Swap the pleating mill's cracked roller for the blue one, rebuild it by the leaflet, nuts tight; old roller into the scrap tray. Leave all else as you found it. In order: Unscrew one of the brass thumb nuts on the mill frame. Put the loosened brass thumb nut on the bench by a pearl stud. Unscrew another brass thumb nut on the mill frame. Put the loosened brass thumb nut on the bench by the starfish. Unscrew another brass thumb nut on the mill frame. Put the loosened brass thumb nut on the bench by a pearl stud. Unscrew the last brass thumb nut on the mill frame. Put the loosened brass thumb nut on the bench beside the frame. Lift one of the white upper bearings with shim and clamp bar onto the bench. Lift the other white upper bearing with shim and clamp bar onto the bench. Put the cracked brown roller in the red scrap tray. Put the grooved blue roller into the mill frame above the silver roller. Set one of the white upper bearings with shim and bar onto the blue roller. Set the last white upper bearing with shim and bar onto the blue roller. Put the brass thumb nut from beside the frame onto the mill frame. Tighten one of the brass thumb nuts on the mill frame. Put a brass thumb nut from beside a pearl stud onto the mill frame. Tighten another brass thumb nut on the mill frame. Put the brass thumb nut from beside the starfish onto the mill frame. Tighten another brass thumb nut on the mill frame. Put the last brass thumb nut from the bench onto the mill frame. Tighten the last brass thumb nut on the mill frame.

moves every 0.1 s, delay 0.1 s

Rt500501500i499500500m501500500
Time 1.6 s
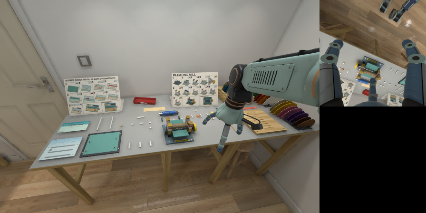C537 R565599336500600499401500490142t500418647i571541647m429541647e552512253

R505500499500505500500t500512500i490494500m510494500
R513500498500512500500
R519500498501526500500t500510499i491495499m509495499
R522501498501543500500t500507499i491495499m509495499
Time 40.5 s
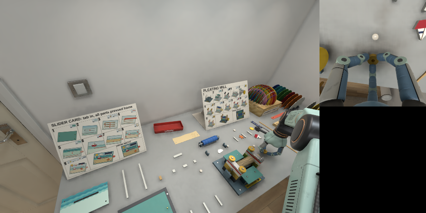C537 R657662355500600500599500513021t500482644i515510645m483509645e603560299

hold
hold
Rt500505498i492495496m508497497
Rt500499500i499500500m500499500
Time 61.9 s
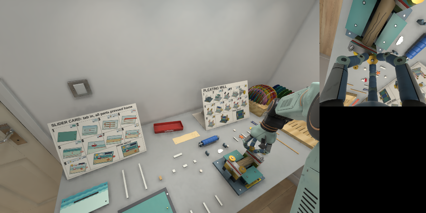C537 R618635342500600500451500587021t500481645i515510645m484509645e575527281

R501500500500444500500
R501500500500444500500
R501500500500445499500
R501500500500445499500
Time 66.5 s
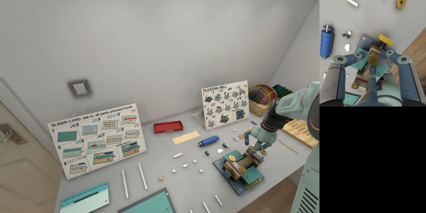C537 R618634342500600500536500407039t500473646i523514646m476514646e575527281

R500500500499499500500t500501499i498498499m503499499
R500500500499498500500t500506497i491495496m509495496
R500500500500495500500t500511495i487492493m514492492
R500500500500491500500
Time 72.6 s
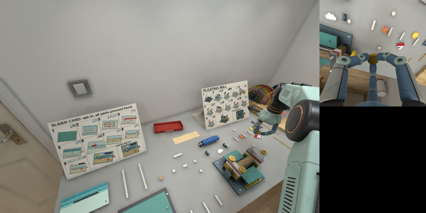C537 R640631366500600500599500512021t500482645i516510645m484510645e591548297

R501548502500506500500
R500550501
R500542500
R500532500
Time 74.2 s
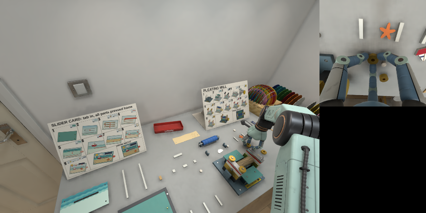C537 R641662367500600500600500496025t500479645i518510645m482511646e595561304

Rt500497500m497502500
Rt500497501i503502501m497501501
R500499500m497501501
R500492500t500498501i503501501
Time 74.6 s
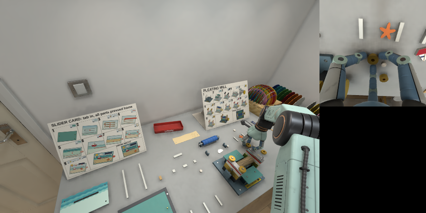C537 R641663367500600500600500496035t500474646i522513646m478513646e595561304

R500484500m498500500
R500472500t500499500
R500462500t500499500i501501500m499500500
R500454500
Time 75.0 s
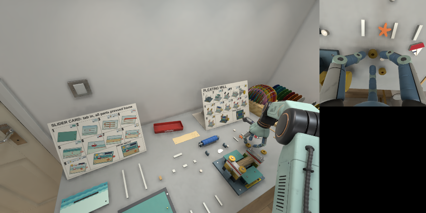C537 R641654367500600500600500496039t500473646i524513646m476514646e594558303

R499451499
R496452497500502500500
R491456494500505500500
R481466487499512500500
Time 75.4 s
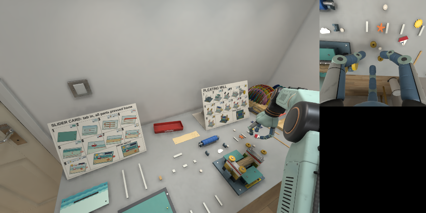C537 R640633366500600501600500494040t500472646i524514646m476514646e591549298

R471478480499520501500
R464489475500525501500
R460497472500527500500
R458499471499528500500
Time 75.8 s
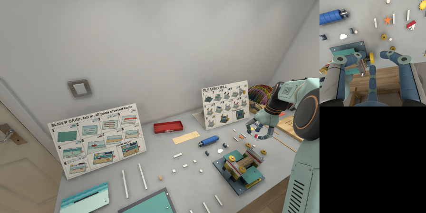C537 R627625357500600501593500464040t500472646i524514646m476514646e582536290

R458500471499528501500
R460500471500528501500
R459500471500528501500
R459499471500528501500
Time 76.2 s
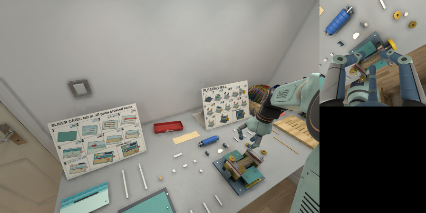C537 R609625344500600501570500429040t500472646i524514646m476514646e570524278

R459500472499528501500
R462504474499524500500
R466509476499520500500
R478515484500512501500
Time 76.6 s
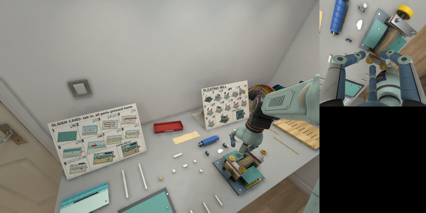C537 R592626332501600500538500408040t500472646i524514646m476514646e560517267

R489520493500505501500
R497520499
R499516500
R500509500
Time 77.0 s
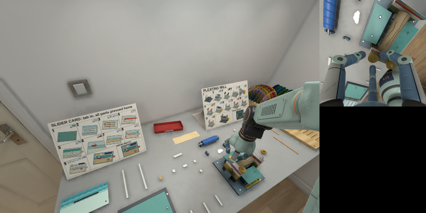C537 R587634329500600500531500405040t500472646i524514646m476514646e559517266

hold
hold
hold
R501500499t500512500i490494500m510494500
hold
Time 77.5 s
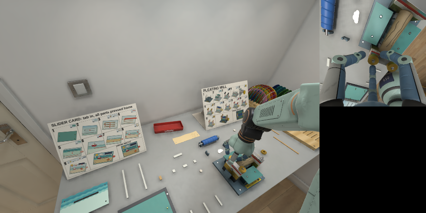C537 R587635329500600500531500405039t500473646i524514646m476513647e560517268

Rt500505500i495497500m504498500
R500500500500499500500t500504498i495497497m506497497
R500501499500493500500t500511494i487492492m515492491
R500501499500486500500t500518490i479488486m523487485
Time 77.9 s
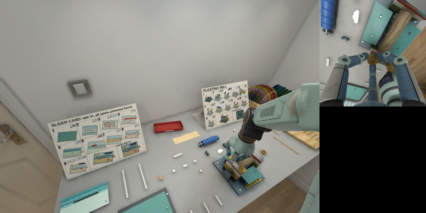C537 R587635329500600500533500406023t500481647i517510646m483510646e560517267

R500500500500482500500
R500499499500481500500i482488489
R500499499500482500500m523490487
R500499499500483500500i483486489m523492487
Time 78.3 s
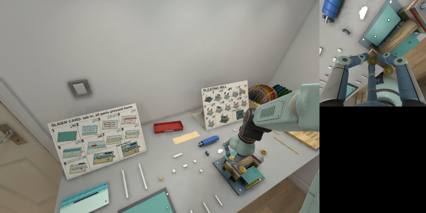C537 R587636328500600500556500417020t500482646i514511645m483506645e560517267

R501499500500484500500
R501499500500486500500i484483489m523495488
R501499500500487500500m524497488
R501499500500488500500i486481489m525498488
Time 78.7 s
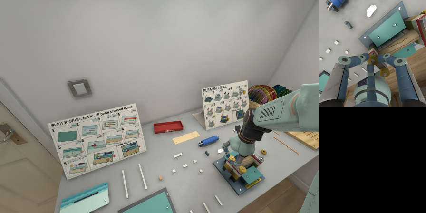C537 R587636328500600500573500431020t500482645i513513645m482503645e560517267

R501499500500489500500i487480489m526499488
R501499500500490500500i488478489m526501488
R501499500500490500500
R501499500500490499500i489477488m527503488
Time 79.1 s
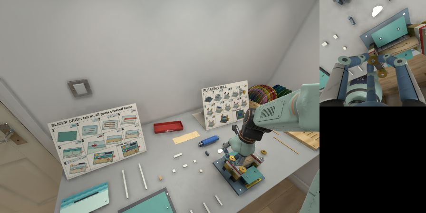C537 R587636328499600500583501445020t500482645i512513645m482503645e560517268

Ri489476488
hold
R501499501500499500500i488475487m527503488
hold
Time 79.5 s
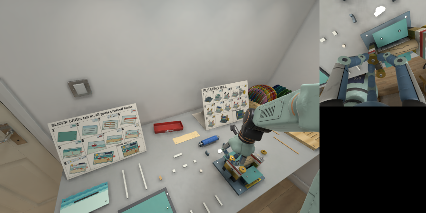C537 R587636328500600500586500449020t500482645i517509645m485507645e560517268

R502499502500497500500t499515493i486480488m521501490
R502499503500488500500t499512494i484488491m514499493
R503499504500477500500t500510495i483494492m509498495
R503499504501463500500t500509496i484495493m507498496
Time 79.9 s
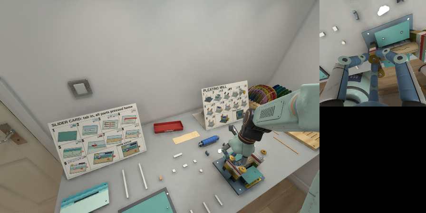C537 R587636328500600499592500460021t500482645i522504646m489511644e560517268

R502499503501452500500t500508497i486495494m507498497
R502499503500448499500t500507497i488494495
R501499503500448499500m508499497
R500500503500447500500t500507497i489494495m508500497
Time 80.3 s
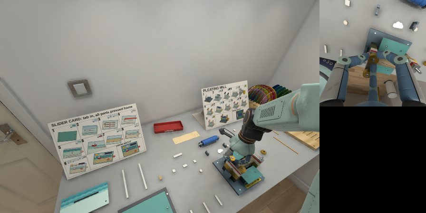C537 R587636328500600499596500529022t500482646i520507646m486510645e560517268

R500500502500447500500t500506497
R500500502500448500500i488494494
R500500502500447500500
R499500502500447500500i489494495m508499497
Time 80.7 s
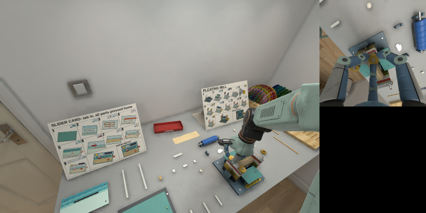C537 R587636328500600500547500588022t500482645i519508646m485510645e560517268

R499500501500448500500i490495495
R499500501500447500500i489495495m508499497
R499500501500447500500t500505498
R498500501500446500500
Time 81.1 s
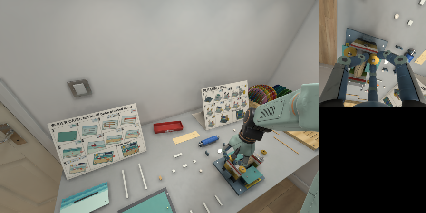C537 R587635328500600500470500595022t500482645i519508646m485509645e560517268

R498500500500447500500
R499500500500447500500i488494494m508500497
R499500499500447500500
R499500499500447499500
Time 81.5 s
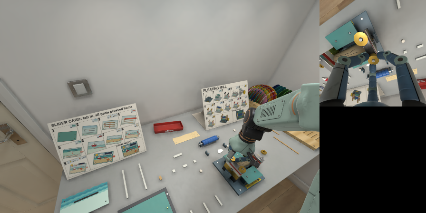C537 R587635329500600500411500546022t500482645i519509646m485509646e560517268

R499500499500447499500
R499500499499447500500
R499500499499448500500
R500500499500448500500
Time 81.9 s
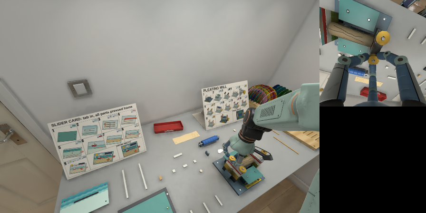C537 R587635329500600500408500460022t500482645i518509646m484509646e560517268

R500500498500450500500t501505498i489495495
R500500498500469500500
R500500499500489500500t501505498i488494494m509499497
hold
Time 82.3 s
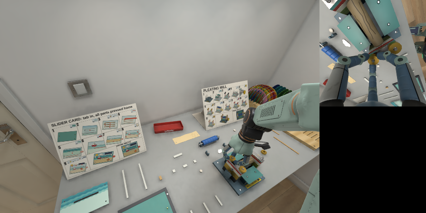C537 R587635329499600500436500423022t500482645i518509645m484509646e560517267

hold
Rt500502499i494497498m504500499
R501500499500502500500t500501500i500500501m501500500
R501499499500506500500t500498500i502501500m498501500
R500499499500512500500t500496500i504502500m497502500
